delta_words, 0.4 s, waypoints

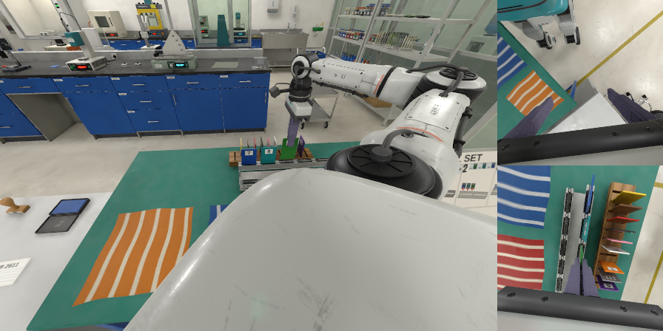R 158 377 552, 0 100 0, -8 0 100, 3. L -377 211 -79, 0 100 0, -47 0 -88, 128. Base. Head -62 42. Camera 549, 0 67 74, 100 0 0

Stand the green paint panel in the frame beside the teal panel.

R left 1 down 10 close 3 L right 0 B500500500 E500500
